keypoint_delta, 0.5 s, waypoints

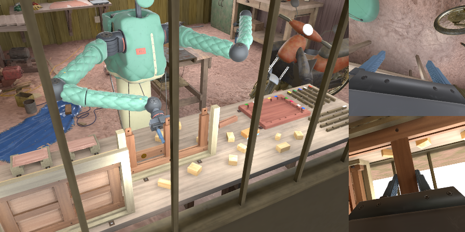R -36 885 1181, 38 49 -78, 90 0 44, 44. L 518 756 2230, 0 100 0, 86 0 51, 110. Base. Camera 1038, 0 54 84, 100 0 0

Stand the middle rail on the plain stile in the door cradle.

R500499500486503495512503507 L500500501499500499499500499 B500500500
